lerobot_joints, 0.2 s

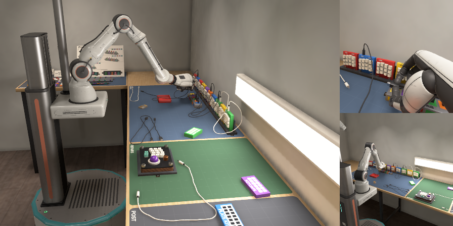R joints -16 39 110 -9 -45 56, 740 297 71, 32 56 -77, 92 2 40, 0, tips 24 51 156, 27 75 155, 10 64 89, -14 61 80, -31 59 73. Torso joints 498. Base. Camera 352 -1754 659, 12 93 -35, 99 -12 1
{"j1.pos": -15.5, "j2.pos": 38.8, "j3.pos": 110.2, "j4.pos": -9.5, "j5.pos": -45.1, "j6.pos": 56.0, "grip.pos": 0, "thumb_x.pos": 23.9, "thumb_y.pos": 51.4, "thumb_z.pos": 155.6, "index_x.pos": 26.9, "index_y.pos": 74.8, "index_z.pos": 155.4, "middle_x.pos": 9.6, "middle_y.pos": 64.1, "middle_z.pos": 89.2, "ring_x.pos": -14.4, "ring_y.pos": 61.2, "ring_z.pos": 79.7, "little_x.pos": -31.5, "little_y.pos": 59.2, "little_z.pos": 72.8, "t1.pos": 498.4, "forward.pos": 0.0, "left.pos": 0.0, "turn_left.pos": 0.0}

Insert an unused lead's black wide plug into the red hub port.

{"j1.pos": -18.2, "j2.pos": 34.5, "j3.pos": 110.3, "j4.pos": -1.8, "j5.pos": -33.1, "j6.pos": 39.1, "grip.pos": 0, "thumb_x.pos": 29.7, "thumb_y.pos": 83.0, "thumb_z.pos": 137.4, "index_x.pos": 32.7, "index_y.pos": 48.3, "index_z.pos": 135.7, "middle_x.pos": 9.6, "middle_y.pos": 64.1, "middle_z.pos": 89.9, "ring_x.pos": -14.6, "ring_y.pos": 61.6, "ring_z.pos": 79.2, "little_x.pos": -30.5, "little_y.pos": 59.1, "little_z.pos": 71.8, "t1.pos": 498.3, "forward.pos": 0.0, "left.pos": -0.1, "turn_left.pos": 0.0}
